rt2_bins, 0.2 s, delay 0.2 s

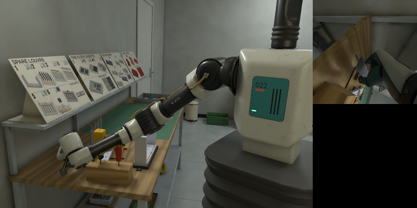R 186 -757 65, -73 -23 -65, 40 -91 -13, 26, tips 15 19 124, 14 74 125, 7 45 63, -10 42 56, -22 42 51. Base. Camera 717 167 580, -74 -63 -23, -65 76 2

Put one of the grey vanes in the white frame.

0 148 159 140 126 109 120 227 128 128 128 128 128 128 128 128 128 128 128 128 128 128 128 128 128 128
